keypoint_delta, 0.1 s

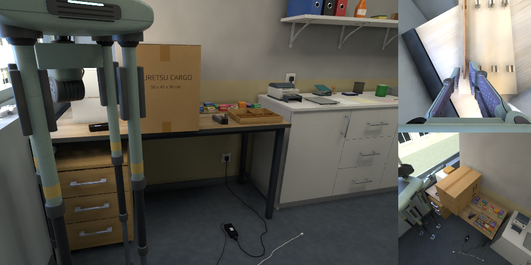R -866 400 1747, 8 89 45, 97 4 -25, 20. Base. Camera 1194, 1 33 94, 100 -2 0

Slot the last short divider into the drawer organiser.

R500507499499498502499499502
